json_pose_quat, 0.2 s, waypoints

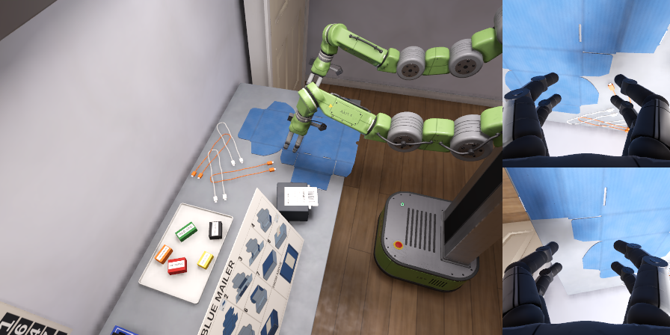R 706 -157 113, 27 14 -95, 1 99 15, 80, tips 18 -48 147, 18 48 147, -18 48 147, -18 -48 147. L 702 153 113, 25 -12 -96, 0 99 -12, 81, tips 18 48 147, 18 -48 147, -18 -48 147, -18 48 147. Base. Camera 492 976 1036, 27 -55 -79, -94 -34 -9
{"right": {"position": [0.706, -0.157, 0.113], "rotation": [0.137, 0.017, 0.988, 0.074], "gripper": 0.080, "thumb": [0.018, -0.048, 0.147], "index": [0.018, 0.048, 0.147], "middle": [-0.018, 0.048, 0.147], "ring": [-0.018, -0.048, 0.147]}, "left": {"position": [0.702, 0.153, 0.113], "rotation": [0.128, -0.007, 0.990, -0.061], "gripper": 0.081, "thumb": [0.018, 0.048, 0.147], "index": [0.018, -0.048, 0.147], "middle": [-0.018, -0.048, 0.147], "ring": [-0.018, 0.048, 0.147]}, "base": [0.000, 0.000, 0.000]}

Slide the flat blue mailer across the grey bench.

{"right": {"position": [0.703, -0.160, 0.111], "rotation": [0.128, 0.010, 0.990, 0.062]}}
